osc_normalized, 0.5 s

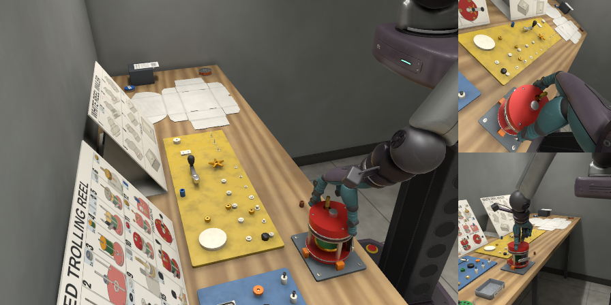R 350 248 113, 7 2 -100, 38 -93 1, 89, tips 14 -5 125, 23 100 126, 7 98 125, -10 43 56, -22 41 51. Base. Camera 629 773 614, -11 -84 -53, -99 15 -3

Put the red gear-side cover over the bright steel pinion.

[0.004, -0.004, -0.044, 0.000, 0.000, 0.000, -0.55, 0.000, 0.000, 0.000, 0.000, 0.000, 0.000, 0.000, 0.000, 0.000, 0.000, 0.000, 0.000, 0.000, 0.000, 0.000, 0.000, 0.000, 0.000]
